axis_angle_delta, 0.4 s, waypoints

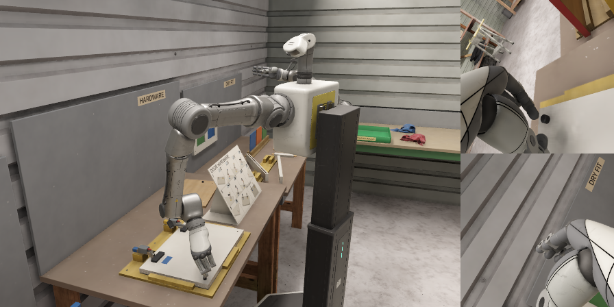R 535 -382 621, 63 77 11, 78 -62 -4, 104, tips 9 -10 133, 25 112 135, 7 113 135, -11 113 131. L 61 623 50, -22 -18 -96, 73 -68 -4, 11, tips 16 -31 123, 18 -71 124, 7 -47 80, -11 -44 71. Base. Camera -649 1398 809, 59 -75 -31, -79 -61 0

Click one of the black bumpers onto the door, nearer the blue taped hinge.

right position: 0.0 0.0 0.0; rotation: -0.12 -0.99 -0.05 0.1
left position: 0.1 -0.2 -1.0; rotation: -0.98 0.19 0.01 0.3; gripper: 1.1; thumb: 0.0 0.0 0.0; index: 0.0 0.0 0.0; middle: 0.0 0.0 0.0; ring: 0.0 0.0 0.0
base: 0.0 0.0 0.0
